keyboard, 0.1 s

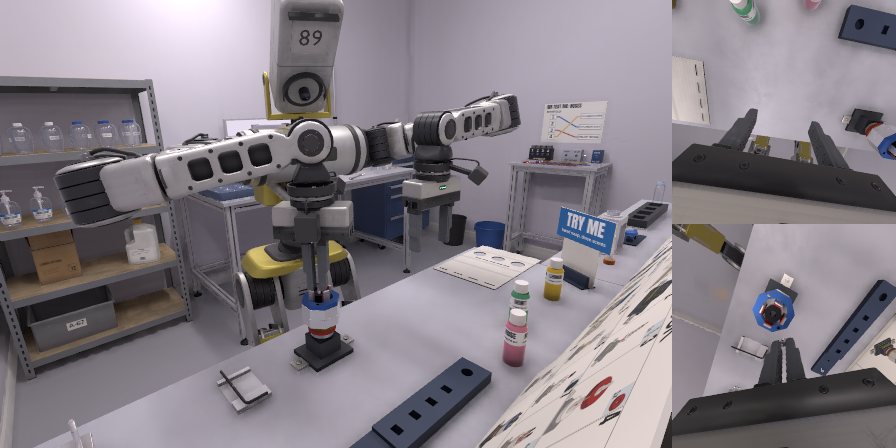R -38 237 503, 0 100 -1, 98 -1 -19, 7. L 174 233 658, 0 100 0, -81 0 -59, 72. Base. Camera 394, -1 28 96, 100 4 0

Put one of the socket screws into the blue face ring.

R> a1 f6 w2 x7
